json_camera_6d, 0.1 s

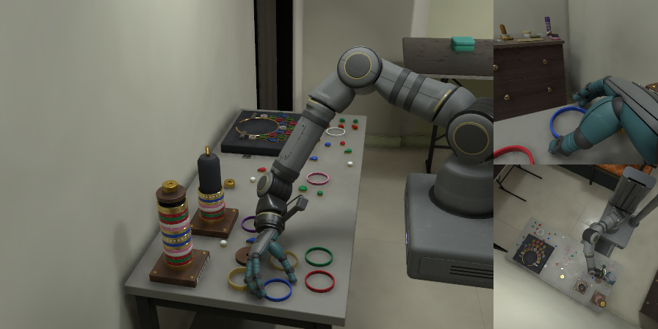R 60 237 1012, 42 88 -25, -80 23 -55, 67, tips 13 0 105, 18 79 106, 4 80 106. Base. Camera 709, -4 -88 -48
{"arm": {"position": [0.060, 0.237, 1.012], "rotation": [0.429, -0.428, -0.795, -0.802, 0.225, -0.554], "gripper": 0.067, "thumb": [0.013, 0.000, 0.105], "index": [0.018, 0.079, 0.106], "middle": [0.004, 0.080, 0.106]}, "base": [0.000, 0.000, 0.000]}

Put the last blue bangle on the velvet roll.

{"arm": {"position": [0.060, 0.240, 1.013], "rotation": [0.430, -0.427, -0.796, -0.801, 0.225, -0.554], "gripper": 0.064, "thumb": [0.013, 0.004, 0.105], "index": [0.018, 0.077, 0.106], "middle": [0.004, 0.080, 0.105]}, "base": [0.000, 0.000, 0.001]}
